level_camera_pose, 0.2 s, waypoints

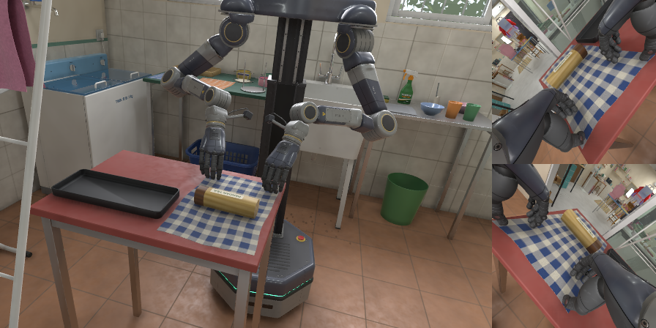R -50 480 943, 0 100 0, 2 0 -100, 40, tips 15 20 124, 21 74 126, 4 75 125, -13 75 122, -27 77 109. L 125 481 891, 0 100 0, 57 -1 82, 40, tips 15 -19 124, 21 -74 125, 4 -74 125, -12 -75 122, -28 -77 109. Base. Camera 501, 4 43 90, 100 -9 0
R487620486500600500502500400040t500500500i500500500m500500500r500500500l500500500 L531620473500600500557499582040t500500500i500500500m500500500r500500500l500500500 B500500500

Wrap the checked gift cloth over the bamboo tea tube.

R488622485500600500502500400039m500499500r500501500 L532623473500600500556500583040r500499500
